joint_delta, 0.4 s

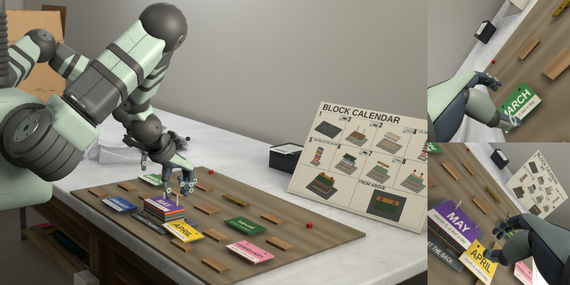R joints 137 9 46 129 49 18 23, 448 -71 108, 1 5 -100, 100 -3 1, 31, tips 13 18 105, 20 61 105, 5 61 105, -8 34 55. L joints 123 35 32 95 29 8 -33, 601 260 69, 2 0 -100, -100 1 -2, 66, tips 13 0 104, 20 -79 105, 5 -78 105, -8 -34 55. Torso joints 656. Base. Camera -303 -1130 566, 61 75 -25, 78 -62 4

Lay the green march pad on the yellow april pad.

R471553452532471566468533t500483500i500517500m500517500r500500500 L500500500499500499500501t500500500i500500500m500499500r500500500 B500500500
